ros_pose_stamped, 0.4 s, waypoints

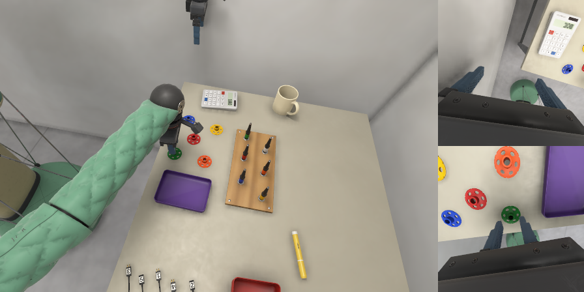R 785 5 54, 0 0 -100, 0 -100 0, 36. L 812 437 200, 0 0 -100, 0 -100 0, 110. Camera 919 -429 728, 2 56 -83, 99 8 8
right_pose: {position: {x: 0.7852, y: 0.0052, z: 0.0541}, orientation: {x: 1.000, y: -0.001, z: -0.001, w: 0.000}}
right_gripper: {position: 0.0356}
left_pose: {position: {x: 0.8118, y: 0.4370, z: 0.1996}, orientation: {x: -1.000, y: 0.000, z: 0.001, w: 0.001}}
left_gripper: {position: 0.1100}

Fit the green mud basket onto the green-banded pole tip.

right_pose: {position: {x: 0.7863, y: 0.0070, z: 0.0466}, orientation: {x: 1.000, y: -0.001, z: 0.001, w: -0.002}}
left_pose: {position: {x: 0.8114, y: 0.4368, z: 0.1999}, orientation: {x: -1.000, y: 0.000, z: 0.001, w: 0.001}}
